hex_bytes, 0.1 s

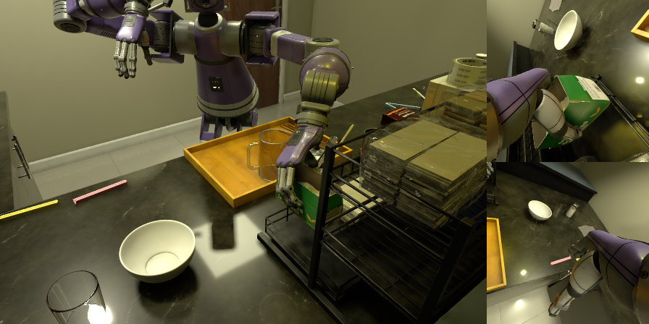R -300 269 942, 0 100 0, -21 0 -98, 96, tips 15 -12 123, 21 106 124, 4 106 125, -13 107 122. L 121 432 555, 32 89 -33, 84 -10 53, 62, tips 15 -9 125, 21 -87 126, 4 -85 125, -12 -84 122. Camera 560, -1 53 85, 100 2 0

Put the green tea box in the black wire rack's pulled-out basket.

8008008008008008000008008008008008008008008008008008008007D082882880080080082A800800800800800800800800800800800800
